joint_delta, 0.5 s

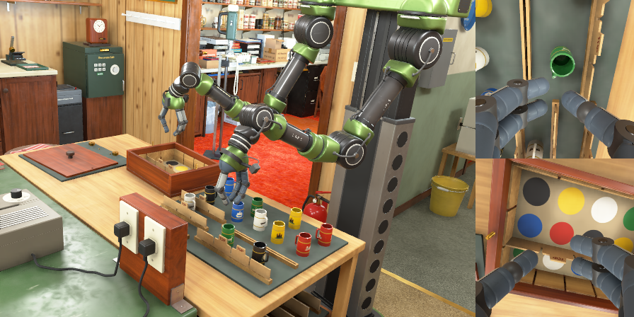R joints 18 19 105 -27 -93 -143, 556 -426 170, 0 0 -100, -44 90 0, 30, tips 0 -24 145, 12 23 146, -12 23 146. L joints -10 27 89 -12 -77 -164, 672 140 146, 0 0 -100, 99 13 0, 12, tips 0 15 145, 12 -14 146, -12 -14 146. Torso joints 693. Base. Camera 1364 1058 675, -57 -75 -34, -81 58 9

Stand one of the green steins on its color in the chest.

R500500500500500500500t500500500i500500500m500500500 L500500500500500500501t500500500i500500500m500500500 B497518501
